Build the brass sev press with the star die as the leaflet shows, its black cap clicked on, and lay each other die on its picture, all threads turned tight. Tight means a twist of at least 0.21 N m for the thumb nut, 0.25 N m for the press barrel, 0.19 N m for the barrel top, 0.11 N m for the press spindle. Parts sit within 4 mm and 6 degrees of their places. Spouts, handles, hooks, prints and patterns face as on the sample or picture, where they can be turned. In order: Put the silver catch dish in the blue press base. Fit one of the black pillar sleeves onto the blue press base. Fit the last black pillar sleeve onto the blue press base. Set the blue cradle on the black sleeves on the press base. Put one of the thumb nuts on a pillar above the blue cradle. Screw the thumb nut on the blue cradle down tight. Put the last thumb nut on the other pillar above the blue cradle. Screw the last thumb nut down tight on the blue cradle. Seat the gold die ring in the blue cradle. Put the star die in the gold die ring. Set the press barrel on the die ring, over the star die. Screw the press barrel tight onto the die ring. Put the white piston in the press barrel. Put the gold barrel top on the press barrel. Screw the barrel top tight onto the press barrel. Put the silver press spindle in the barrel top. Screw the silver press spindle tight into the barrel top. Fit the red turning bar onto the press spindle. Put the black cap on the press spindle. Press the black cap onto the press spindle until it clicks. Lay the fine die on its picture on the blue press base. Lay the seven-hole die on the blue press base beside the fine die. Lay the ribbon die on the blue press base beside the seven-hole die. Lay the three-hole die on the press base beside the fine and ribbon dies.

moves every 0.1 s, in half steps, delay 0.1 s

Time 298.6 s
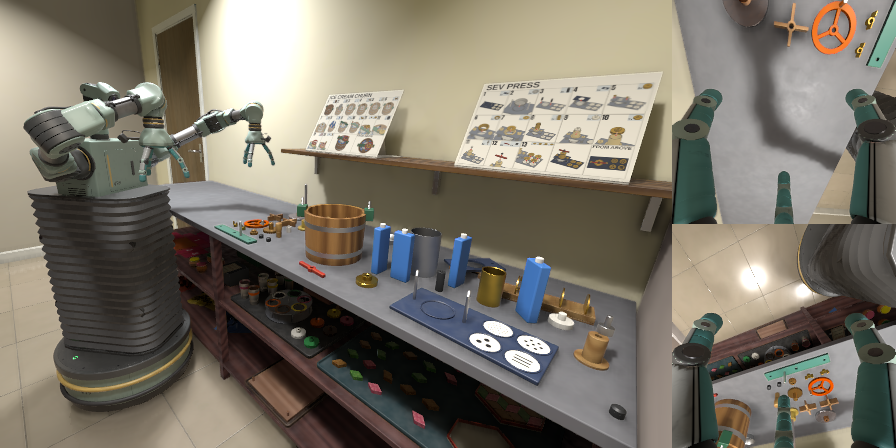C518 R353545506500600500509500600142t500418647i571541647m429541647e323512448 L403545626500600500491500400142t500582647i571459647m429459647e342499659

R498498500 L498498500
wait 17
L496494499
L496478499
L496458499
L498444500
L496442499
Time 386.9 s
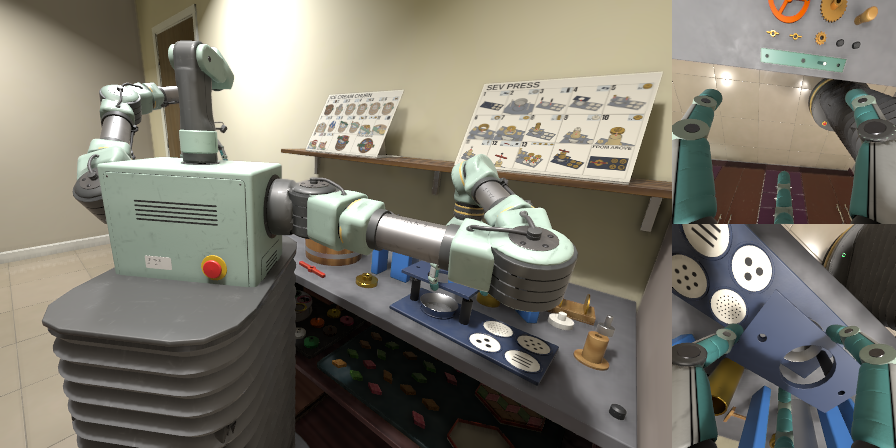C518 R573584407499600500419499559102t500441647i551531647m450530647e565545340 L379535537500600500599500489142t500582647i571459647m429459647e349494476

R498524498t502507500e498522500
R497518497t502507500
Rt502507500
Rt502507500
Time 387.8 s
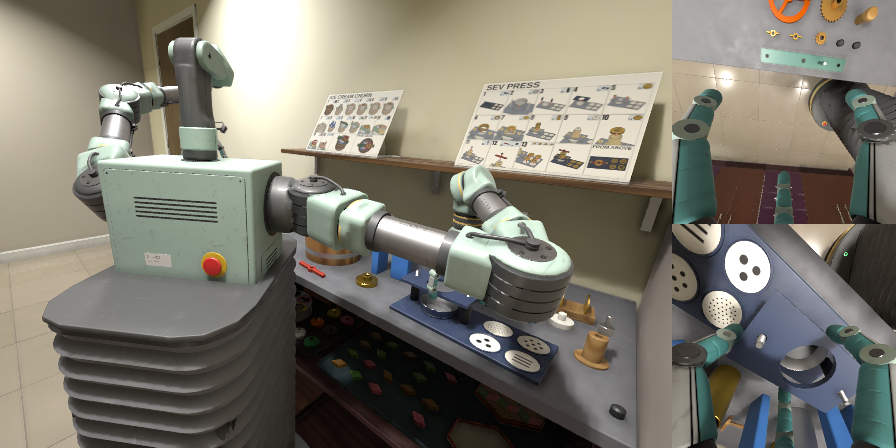C518 R573589407499600500419499559102t500441647i551531647m450530647e564548339 L379535537500600500599500489142t500582647i571459647m429459647e348493476

Rt500499500i501501500m499501500
Rt500497500i502502500m498502500
R498496498t500496500i502502500m498502500
Rt500493500i505503500m495503500
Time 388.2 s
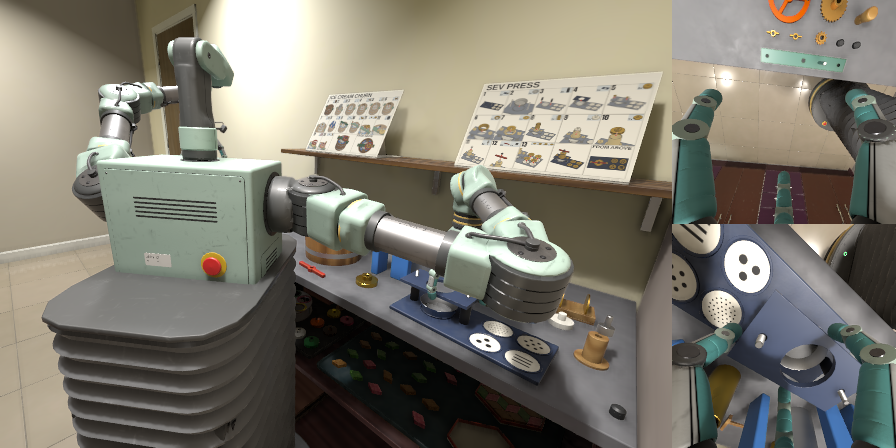C518 R573589407499600501419499559107t500439648i553532647m447531648e564548339 L379535537500600500599500489142t500582647i571459647m429459647e348493476

Rt500495499m495503499
Ri503500499m496501499
hold
hold
hold
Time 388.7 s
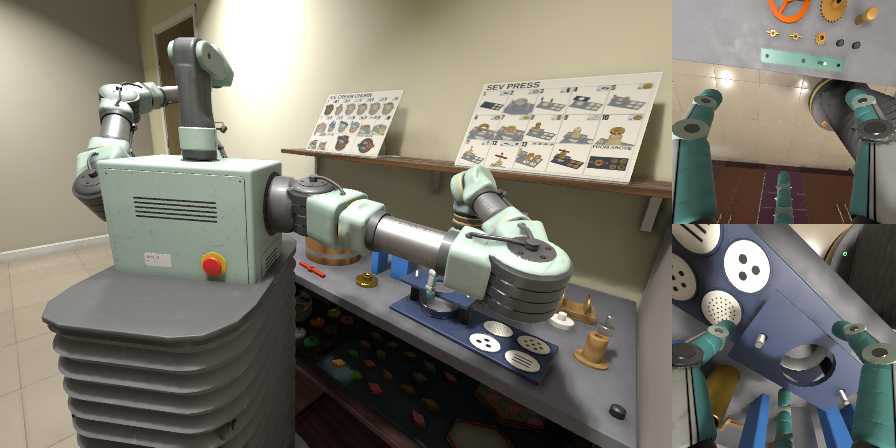C518 R573589407499600501419499559118t500433647i558534647m442533647e564548339 L379535537500600500599500489142t500582647i571459647m429459647e348493476

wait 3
R500486498
R500468498
R498450498
R498438498
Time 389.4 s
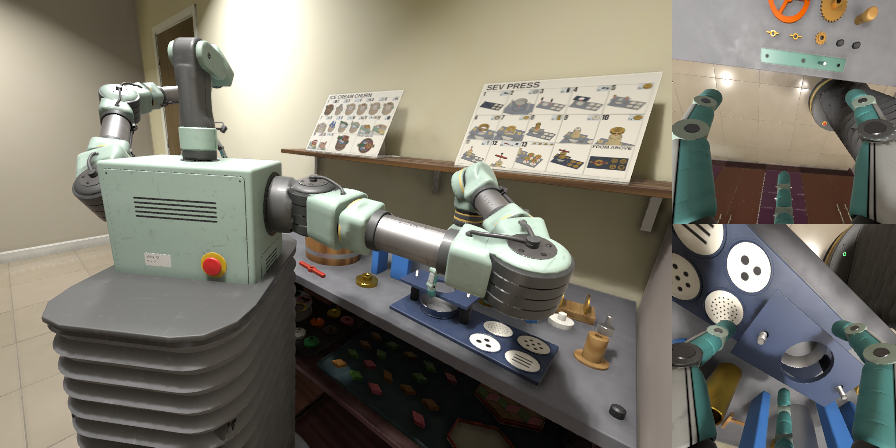C518 R573587407499600501420499559118t500433647i558534646m442533647e564547340 L379535537500600500599500489142t500582647i571459647m429459647e348493476

R496444499
R498464498
hold
hold
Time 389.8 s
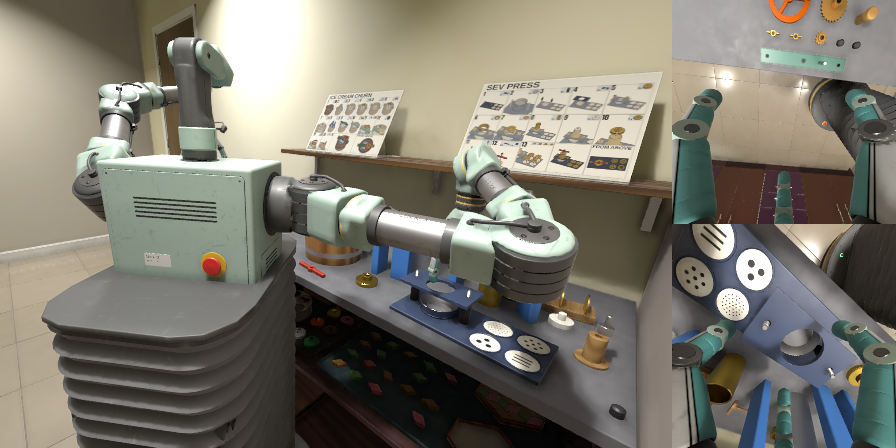C518 R573579407499600501420499559118t500433647i558534646m442533647e565542341 L379535537500600500599500489142t500582647i571459647m429459647e348493476

hold
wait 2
R526486515502488489500t500507500i496497500m503498500
R553474533506476480500t500515500i489494500m510494500
R581462552508464472500t500513500i489494500m510494500e528476545
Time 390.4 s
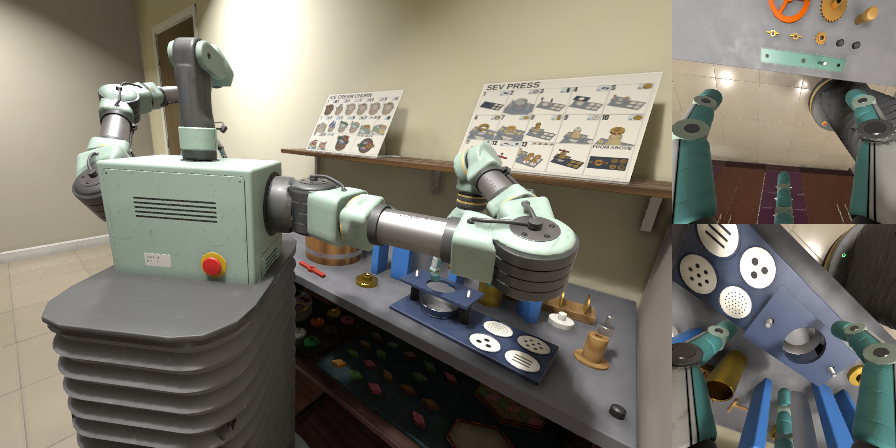C518 R575578408502600501418501557113t500437647i556532646m443532647e565542341 L379535537500600500599500489142t500582647i571459647m429459647e348493476

R594458561507458468500t500507500i489494500m510495500
R599458568506454464500t500502500i489494500m510494500
R600462570506454462500t500502500i490494500m510494500
R599470574504452462500t500505500i490494500m510494500
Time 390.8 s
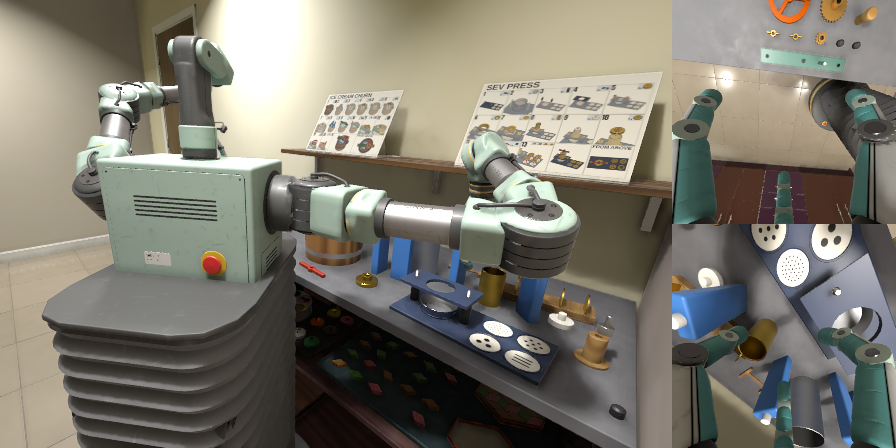C518 R592571420519598508407515535086t500447647i542525646m456525647e570537348 L379535537500600500599500489142t500582647i571459647m429459647e348493476

R599478576504452464500t500507500i490494500m510494500
R599490578502448463500t500511500i490494500m511494500e523506550
R597502579500446463500t500512500i491495500m511494500e524516552
R597516579494440462500t500512500i496497500m505498500
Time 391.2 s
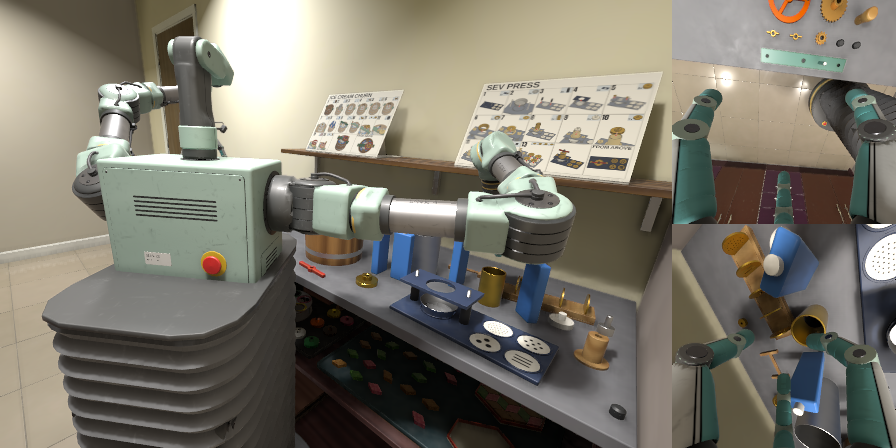C518 R610568433535592518406535507061t500456647i530518647m468518647e574535357 L379535537500600500599500489142t500582647i571459647m429459647e348493476

R595528577492438463500t500509500i500499500
R593542569485434462500t500505499i492495498m508495498
R588554562484432463500t500503500i498499500m502499500
R581566552477430462500t500506498i494497498m506496498
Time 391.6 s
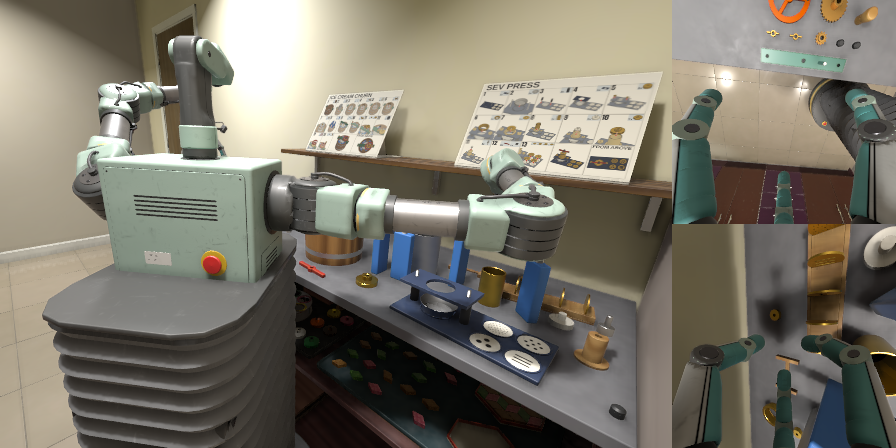C518 R627574447546585527420553471045t500467646i525514646m475515646e578538365 L379535537500600500599500489142t500582647i571459647m429459647e348493476

R573576541474430465500t500513496i487493495m513492494
R559582528470432468500t500501501i502501501m498501501
R547582516472438474500t500497502
R530572508475450479500m491505503e507512523
